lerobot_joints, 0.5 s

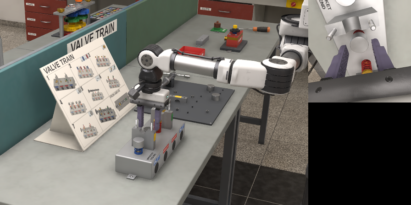R joints -91 92 88 92 -93 -92 91, 629 389 978, 0 -1 -100, 100 -3 0, 42. Torso joints 688. Base. Camera 146 1753 1671, 30 -87 -39, -94 -34 3
{"j1.pos": -91.1, "j2.pos": 92.4, "j3.pos": 87.6, "j4.pos": 91.8, "j5.pos": -93.0, "j6.pos": -92.1, "j7.pos": 91.0, "grip.pos": 39, "t1.pos": 688.3, "forward.pos": 0.0, "left.pos": 0.0, "turn_left.pos": 0.0}

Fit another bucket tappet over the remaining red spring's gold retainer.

{"j1.pos": -92.4, "j2.pos": 97.1, "j3.pos": 82.3, "j4.pos": 105.4, "j5.pos": -99.3, "j6.pos": -95.1, "j7.pos": 77.8, "grip.pos": 39, "t1.pos": 687.1, "forward.pos": 0.0, "left.pos": 0.0, "turn_left.pos": 0.0}
